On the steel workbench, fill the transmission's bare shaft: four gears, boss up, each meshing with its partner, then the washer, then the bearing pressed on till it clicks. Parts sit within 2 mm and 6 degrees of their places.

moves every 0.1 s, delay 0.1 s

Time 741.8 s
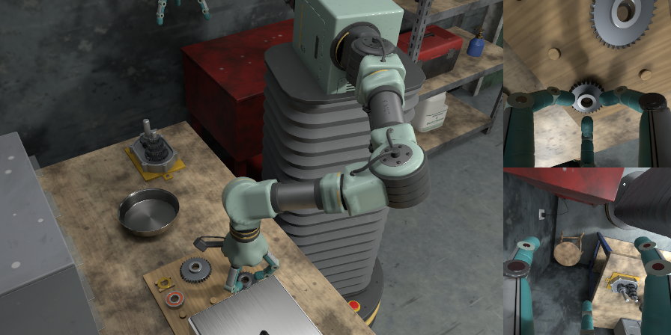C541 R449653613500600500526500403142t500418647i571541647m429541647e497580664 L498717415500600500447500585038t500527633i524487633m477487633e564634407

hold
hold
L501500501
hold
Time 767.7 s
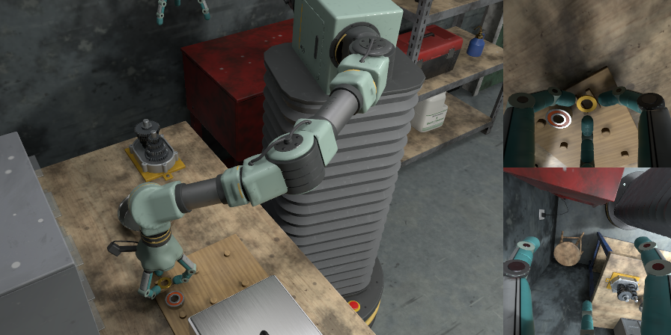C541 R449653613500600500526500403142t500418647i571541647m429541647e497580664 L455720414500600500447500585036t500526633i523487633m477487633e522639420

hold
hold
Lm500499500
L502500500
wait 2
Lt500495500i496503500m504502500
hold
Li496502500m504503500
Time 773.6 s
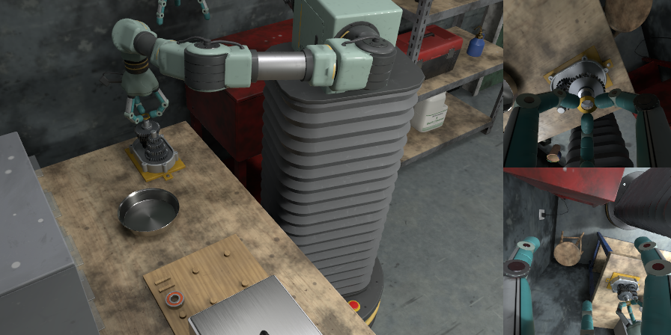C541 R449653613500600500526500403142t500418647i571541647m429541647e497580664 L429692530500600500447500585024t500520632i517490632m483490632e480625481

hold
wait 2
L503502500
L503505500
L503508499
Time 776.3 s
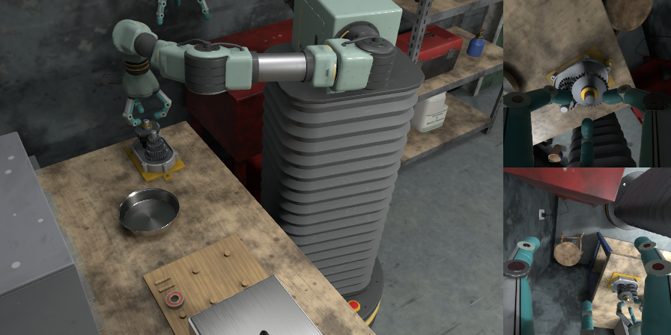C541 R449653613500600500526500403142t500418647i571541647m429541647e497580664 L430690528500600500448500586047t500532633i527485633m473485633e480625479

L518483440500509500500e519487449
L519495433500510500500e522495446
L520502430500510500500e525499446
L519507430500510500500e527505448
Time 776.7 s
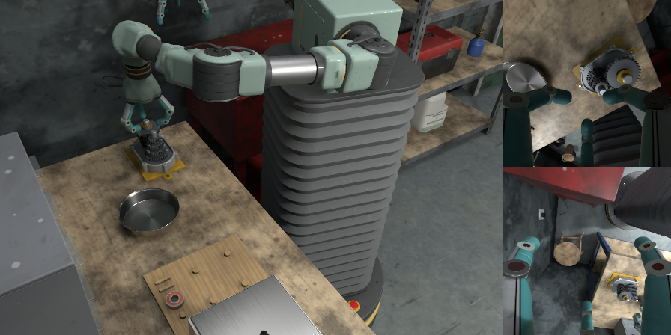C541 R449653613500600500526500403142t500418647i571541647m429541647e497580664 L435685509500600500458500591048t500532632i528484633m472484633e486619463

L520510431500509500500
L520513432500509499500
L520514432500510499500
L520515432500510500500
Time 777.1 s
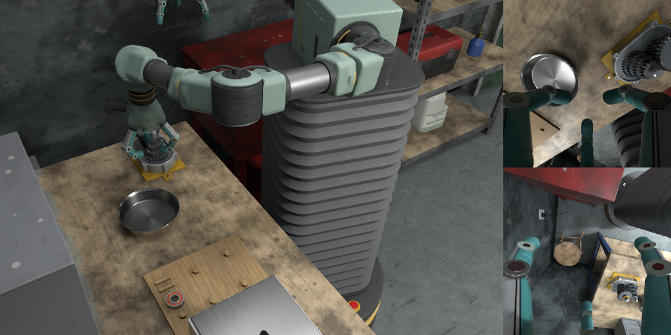C541 R449653613500600500526500403142t500418647i571541647m429541647e497580664 L441688486500600500468500595048t500532632i528484633m472484633e496621445

L519515431500510500500
L519516431499509500500
L519515432499509500500
L519515432500509500500
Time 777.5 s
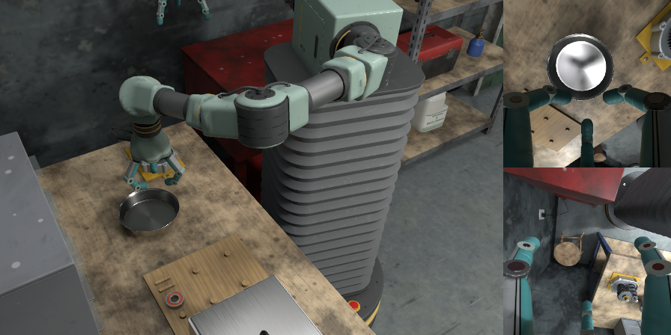C541 R449653613500600500526500403142t500418647i571541647m429541647e497580664 L446694464500600500478500598048t500532632i528484633m472484633e507623432

L519515432500510500500
L520516432500510500500
L520516432500510500500
L519515432500509500500
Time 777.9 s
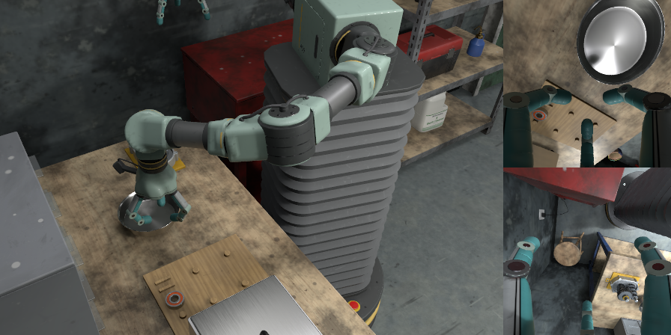C541 R449653613500600500526500403142t500418647i571541647m429541647e497580664 L452699441500600500489500599048t500532632i528484633m472484633e518625423

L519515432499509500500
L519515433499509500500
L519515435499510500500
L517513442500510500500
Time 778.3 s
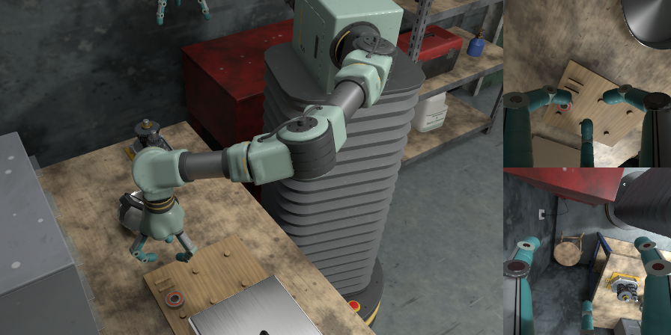C541 R449653613500600500526500403142t500418647i571541647m429541647e497580664 L458705419500600500500500600048t500532632i528484633m472484633e526628418

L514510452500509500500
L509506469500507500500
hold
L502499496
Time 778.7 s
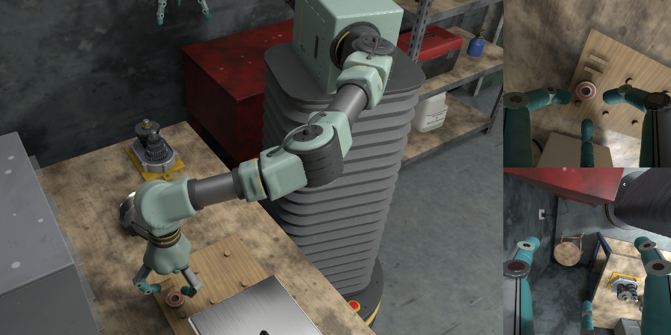C541 R449653613500600500526500403142t500418647i571541647m429541647e497580664 L462709404500600501510499600048t500532632i528484633m472484633e529631416

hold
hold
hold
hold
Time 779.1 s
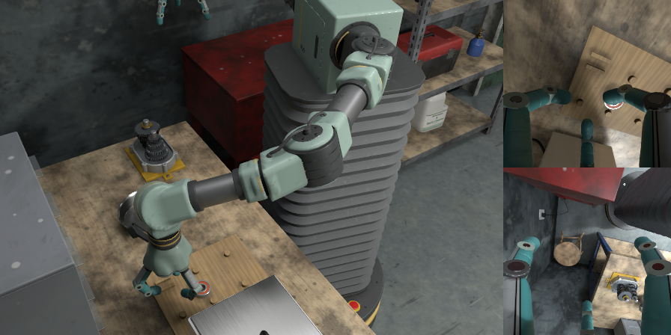C541 R449653613500600500526500403142t500418647i571541647m429541647e497580664 L462709403500600500510500599048t500532632i528484633m472484633e529631416

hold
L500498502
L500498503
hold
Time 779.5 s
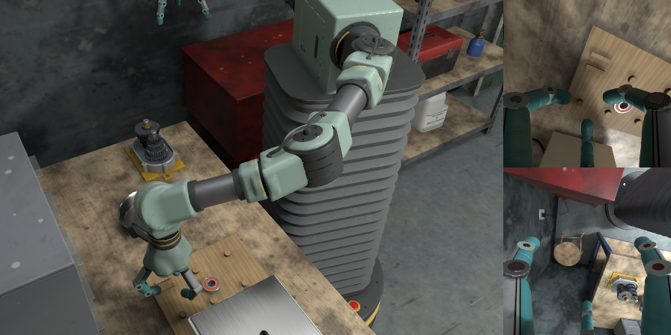C541 R449653613500600500526500403142t500418647i571541647m429541647e497580664 L462709403500600500510500599048t500532632i528484633m472484633e529631416

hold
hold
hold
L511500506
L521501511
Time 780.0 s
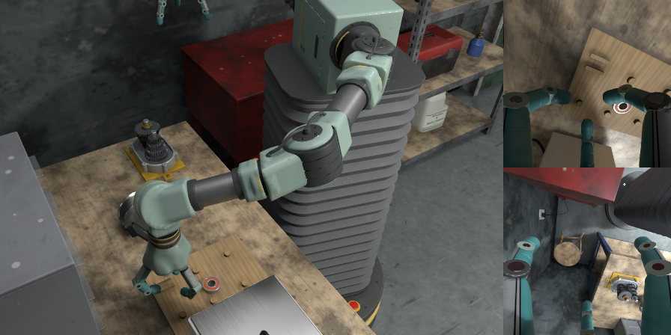C541 R449653613500600500526500403142t500418647i571541647m429541647e497580664 L461709404500600500510500599048t500532632i528484633m472484633e529631416

L533503516
L538503519
L540505520
L538507520
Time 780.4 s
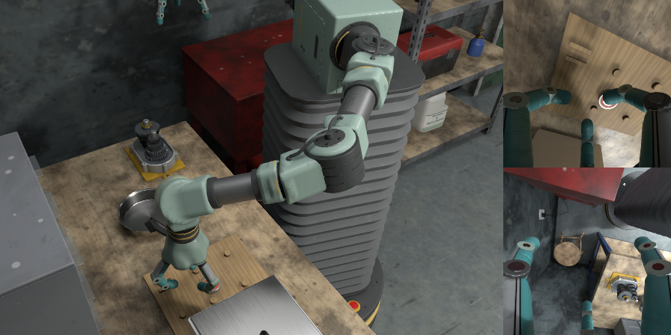C541 R449653613500600500526500403142t500418647i571541647m429541647e497580664 L469710408500600500510500599048t500532632i528484633m472484633e538631413

L529515515500500500500
L519522510
L509524505
L504522502
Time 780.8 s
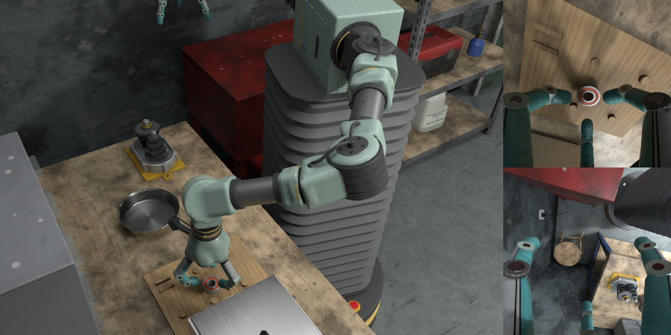C541 R449653613500600500526500403142t500418647i571541647m429541647e497580664 L480715413500600500510500599048t500532632i528484633m472484633e547632410

L501517501
L501512501
L501506501
hold
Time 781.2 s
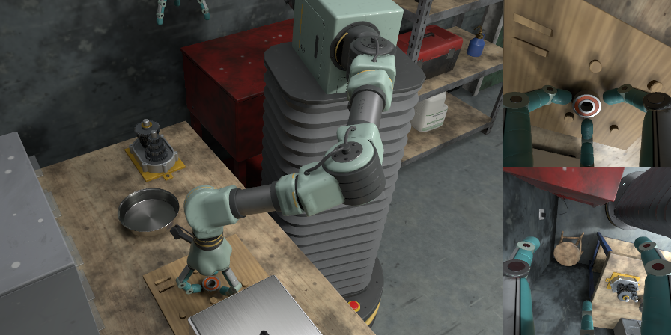C541 R449653613500600500526500403142t500418647i571541647m429541647e497580664 L480721413500600500510500599048t500532632i528484633m472484633e546635410

hold
hold
Lt500496500i496502500m504502500
Lt500495500
Li496502500m504502500
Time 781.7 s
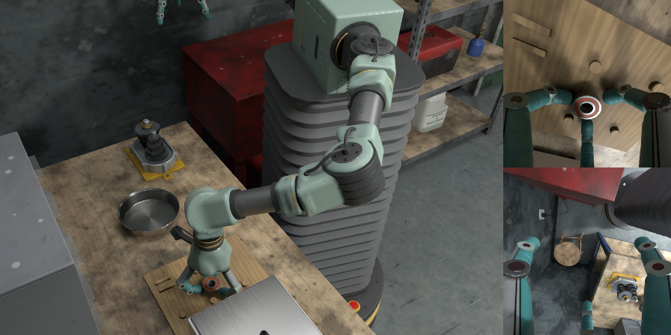C541 R449653613500600500526500403142t500418647i571541647m429541647e497580664 L480722413500600500510500599045t500531633i526485633m474485633e546636410

Lt500497500i496503500m504503500
Lt500494500i496503500m504503500
Li500500499m504503500
Lt500496498i494503497m506503497
Lt500489493i483510489m517509489
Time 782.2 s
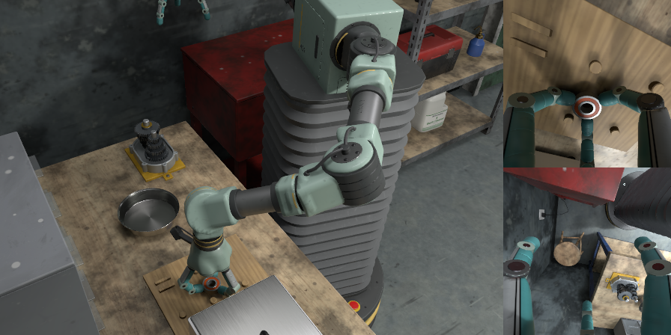C541 R449653613500600500526500403142t500418647i571541647m429541647e497580664 L480722413500600500510500599037t500526633i523487633m477487633e546636410

Lt500485490i477513484m521512484
Li479512485
hold
Lm520511486
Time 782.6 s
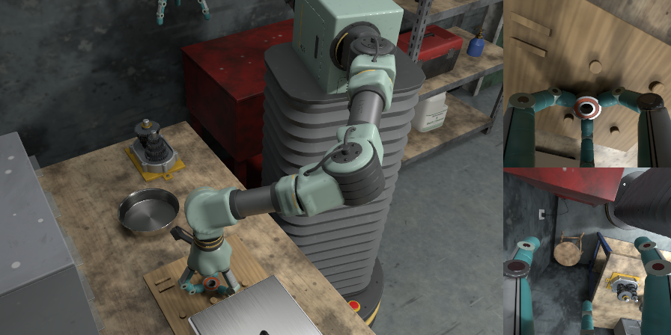C541 R449653613500600500526500403142t500418647i571541647m429541647e497580664 L480722413500600500510500599034t500524632i522487632m479488632e546636410

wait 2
L501493501
L501486501
L501475501
L500465504500499500500
L495457513500497500500t500485491i478513485m521512485
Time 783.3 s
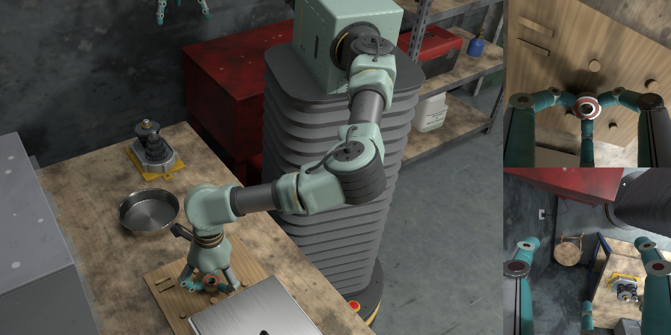C541 R449653613500600500526500403142t500418647i571541647m429541647e497580664 L480719413500600500510500599034t500524632i522487632m479488632e547634410

L490453525500494500500t500483489i476514482m524513482
L484458539500492500500t500481487i474516479m526514479
L479465550500490500500t500480486i473516477m527515477
L475475558500490500500
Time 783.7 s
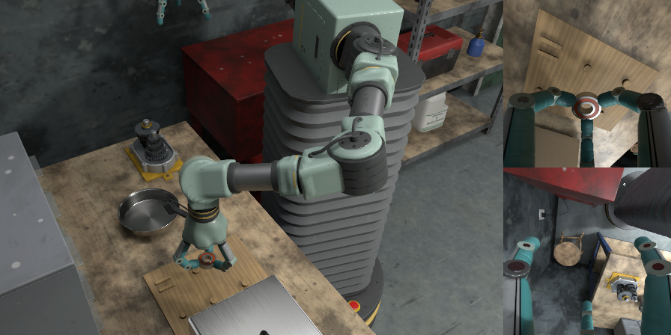C541 R449653613500600500526500403142t500418647i571541647m429541647e497580664 L478705419500600500505500600034t500524632i522487632m479488632e546629410

L474481562500490500500m527515478
L473484563500490500500e455492518
L474485563500490500500e454490521
L474485563500491500500e451492525
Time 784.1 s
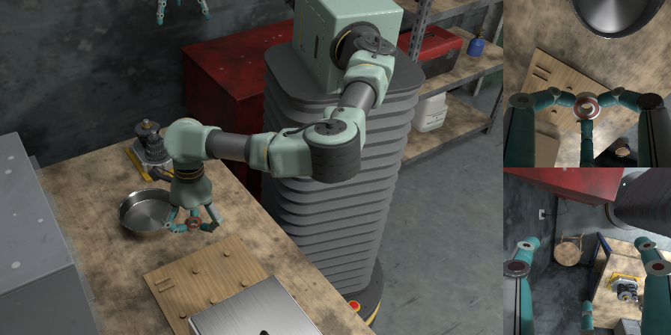C541 R449653613500600500526500403142t500418647i571541647m429541647e497580664 L469698439500600500494500600034t500524632i522487632m479487632e534626414

L474486563500491500500
L474486563500491500500
L474487563500490501500
L474486563501490501500
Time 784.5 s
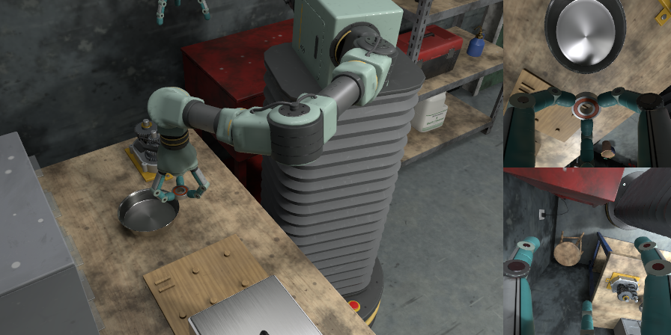C541 R449653613500600500526500403142t500418647i571541647m429541647e497580664 L460694459500600499483501599034t500524632i522487632m479487632e519623422

L474486563501490501500
L473486563501491500500
L474486563500491500500
L473488563500491500500
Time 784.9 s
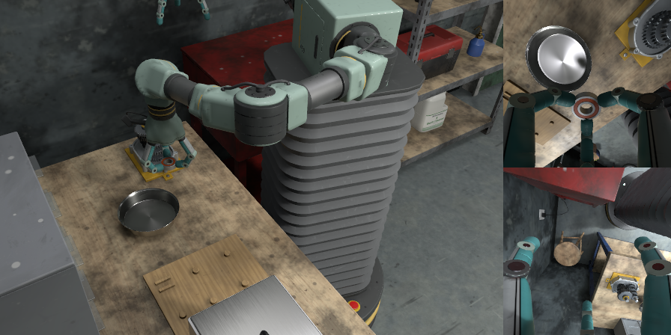C541 R449653613500600500526500403142t500418647i571541647m429541647e497580664 L451689480500600500472500596034t500524632i522487632m479487632e505622434

L473489563500490501500
L473492563500490501500
L474495562500490501500
L474498562500491501500
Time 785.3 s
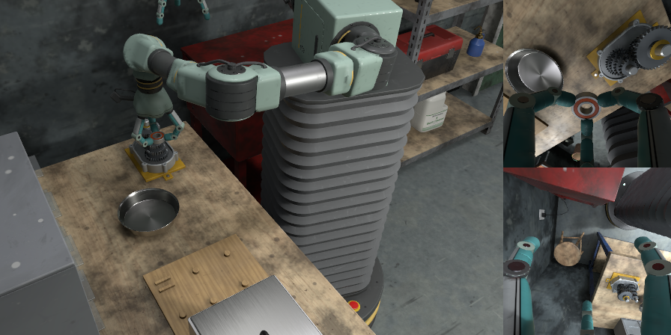C541 R449653613500600500526500403142t500418647i571541647m429541647e497580664 L442686501500600500462500592034t500524632i522487632m479487632e491621451

L475501560501491501500
L478503555501491501500
L481505546501491501500
L488509532500493501500
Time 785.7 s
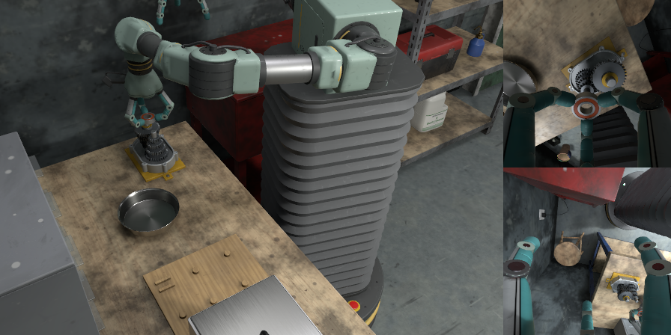C541 R449653613500600500526500403142t500418647i571541647m429541647e497580664 L433687522500600500452500588034t500524632i522487632m479487632e482622471

L494513518
L499511507
L500506501
hold
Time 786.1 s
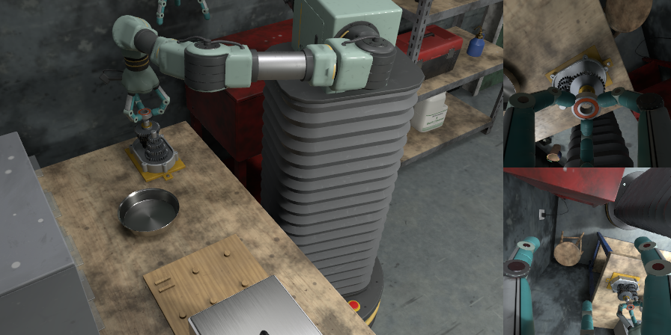C541 R449653613500600500526500403142t500418647i571541647m429541647e497580664 L430690530500600500447500585034t500524632i522487632m479487632e480625480

hold
hold
hold
hold
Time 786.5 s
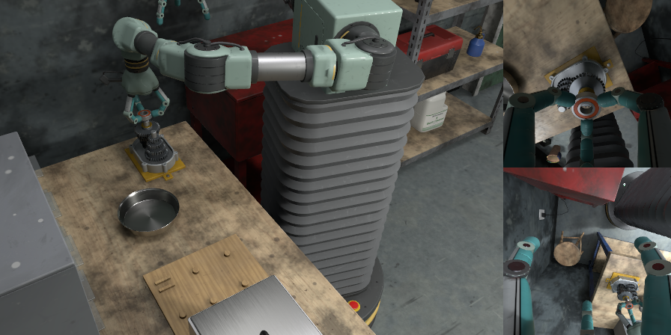C541 R449653613500600500526500403142t500418647i571541647m429541647e497580664 L429691530499600500447500585034t500524632i522487632m479487632e480625480

L503498498
hold
hold
hold
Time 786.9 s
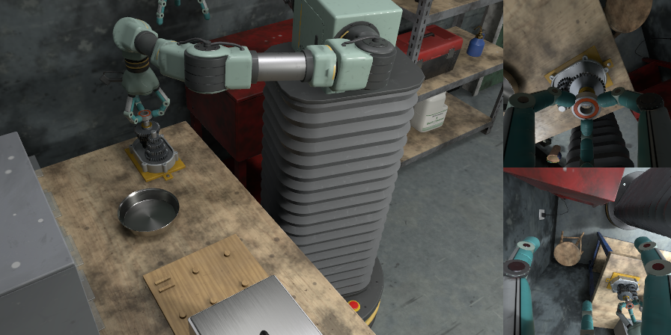C541 R449653613500600500526500403142t500418647i571541647m429541647e497580664 L430691530499600500447500585034t500524632i522487632m479487632e480625480

L502499499
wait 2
L502503499500500499500
L502506500
L502508500
L502508500i472516478m527514478
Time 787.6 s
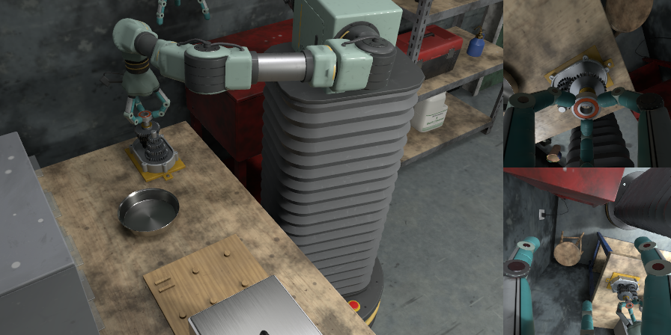C541 R449653613500600500526500403142t500418647i571541647m429541647e497580664 L430692530500600500447500585034t500524632i522487632m479487632e480626480

L502507499
L502507499
L502506499
L502507499
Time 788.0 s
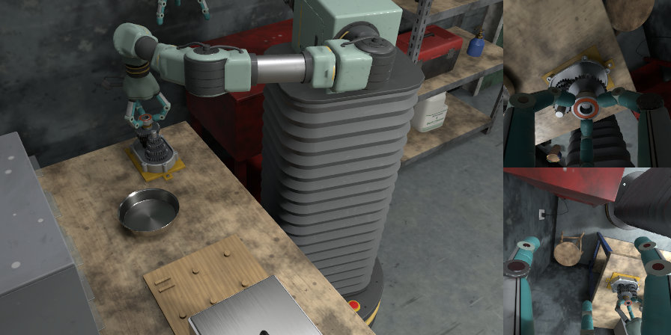C541 R449653613500600500526500403142t500418647i571541647m429541647e497580664 L430695530500600500447500585034t500524632i522487632m479487632e480628480

L502508499
L502509499
L502511499
L502514499
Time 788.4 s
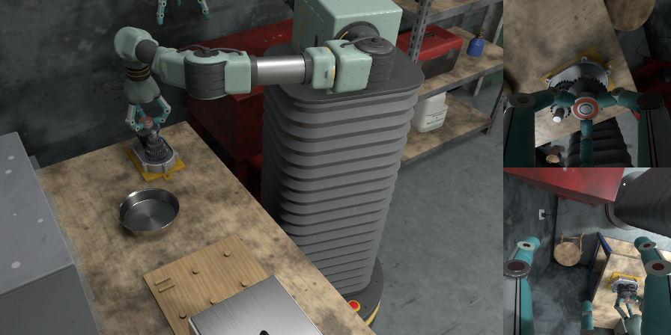C541 R449653613500600500526500403142t500418647i571541647m429541647e497580664 L430697530500600500447500585034t500524632i523486632m479487632e479629480

hold
L502514499t500481488i472516478m526516479
hold
hold
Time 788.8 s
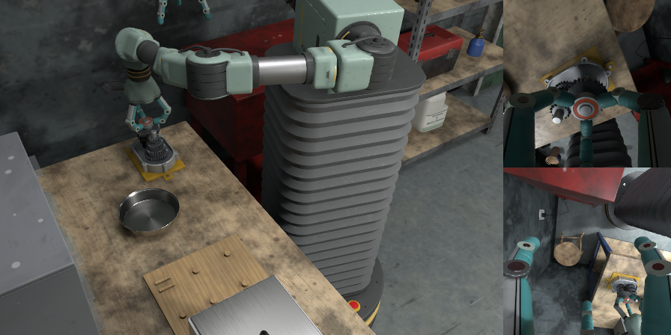C541 R449653613500600500526500403142t500418647i571541647m429541647e496580664 L430698530499600500447500585034t500524631i523486632m479487631e479630481

hold
L502507499
L503502499
L502498499
L502496499
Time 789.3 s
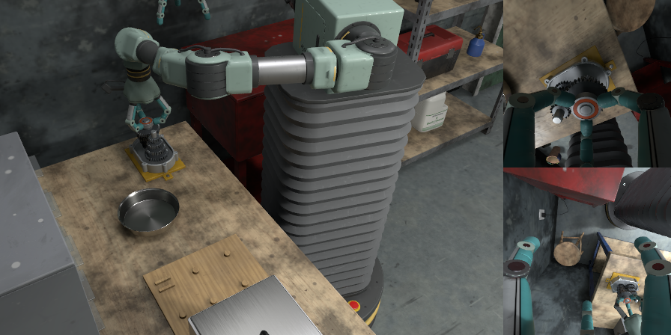C541 R449653613500600500526500403142t500418647i571541647m429541647e496580664 L430697530500600500447500585034t500524631i523487632m479487631e479630481

hold
L503496499
hold
hold
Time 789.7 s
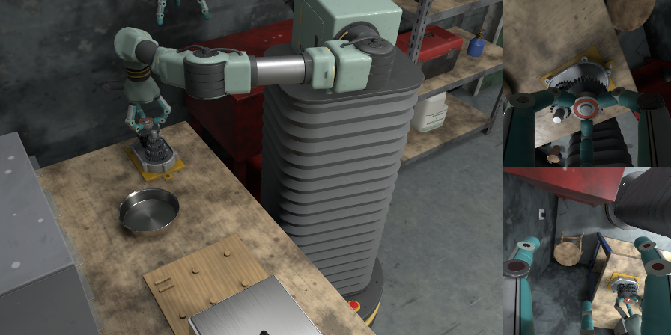C541 R449653613500600500526500403142t500418647i571541647m429541647e497580664 L430697530500600500447500585034t500524632i522487632m479487632e479629480

hold
L502498499t500489494i484509490m515509490
L502499499t500500499i499500500m501500500
Lt500502500i501499500m499499500
L502498499t500503500i502499500m498499500
Lt500503500i503498500m497498500
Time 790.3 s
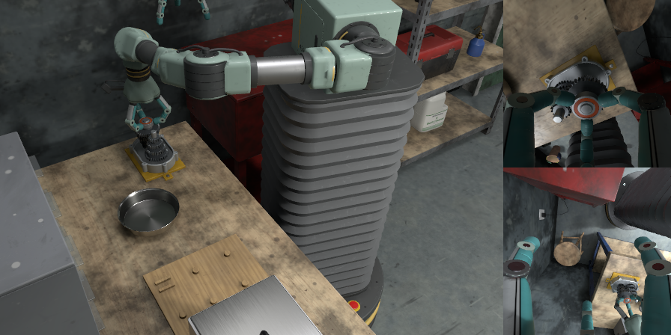C541 R449653613500600500526500403142t500418647i571541647m429541647e497580664 L430697530500600500447500585037t500526632i524486633m478487632e479629480

L502496499t500506502i506496504m493496503
L502487499t500509506i510494508m490495507
L502474500t500508506i507496506
L504457501
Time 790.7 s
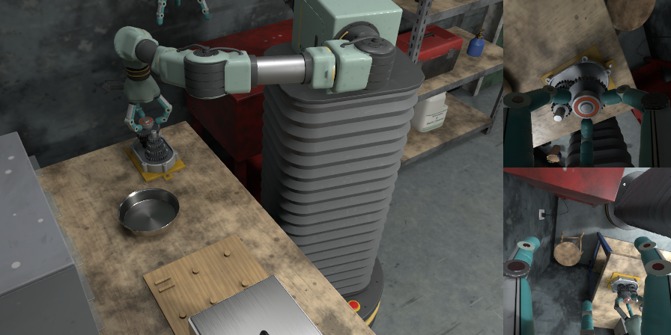C541 R449653613500600500526500403142t500418647i571541647m429541647e497580664 L430696530500600500447501585050t500532634i530483636m472483635e480628480

L509445504t500502502e503471501
L520441510e504467500
L529443516
L534453519
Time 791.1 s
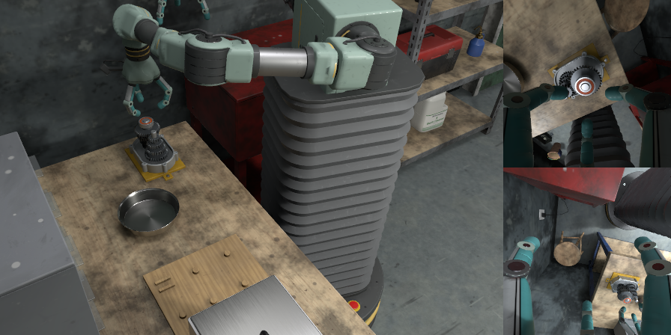C541 R449653613500600500526500403142t500418647i571541647m429541647e497580664 L432681531500600500447500585059t500537639i533481639m467481639e480619480

L532463518t500501500
L522477512
L512488506
hold
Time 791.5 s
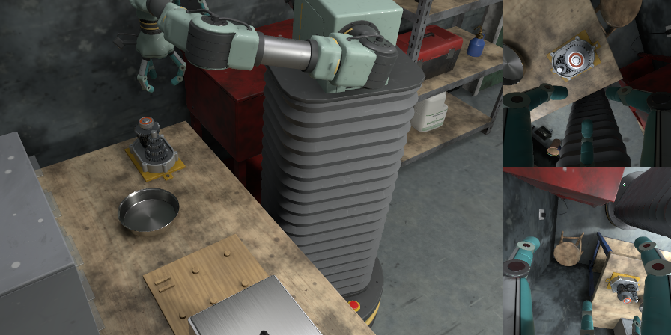C541 R449653613500600500526500403142t500418647i571541647m429541647e497580664 L442668537500600500447500585060t500538639i533481639m467481639e482610479

hold
hold
hold
hold
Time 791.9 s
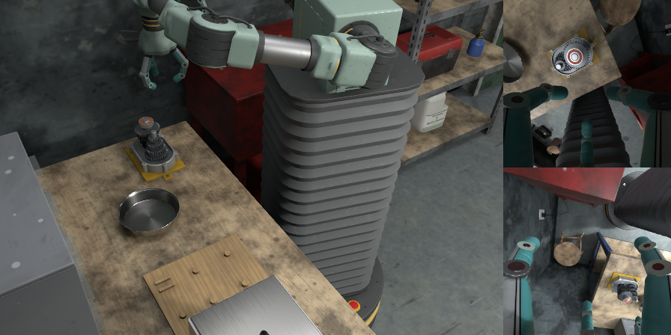C541 R449653613500600500526500403142t500418647i571541647m429541647e497580664 L442667538500600500447500585060t500538639i533481639m467481639e482610480

hold
hold
hold
hold
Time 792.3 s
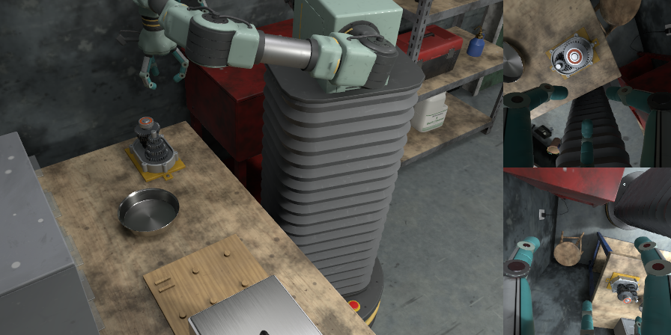C541 R449653613500600500526500403142t500418647i571541647m429541647e497580664 L443667538500600500447500585060t500538639i533481639m467481639e482610480

hold
hold
hold
hold
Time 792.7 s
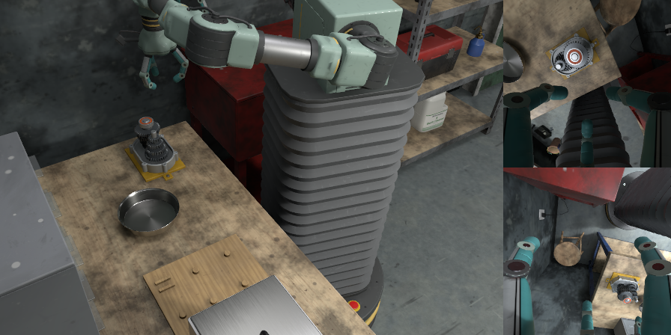C541 R449653613500600500526500403142t500418647i571541647m429541647e497580664 L443667538500600500447500585060t500538639i533481639m467481639e482610480

done
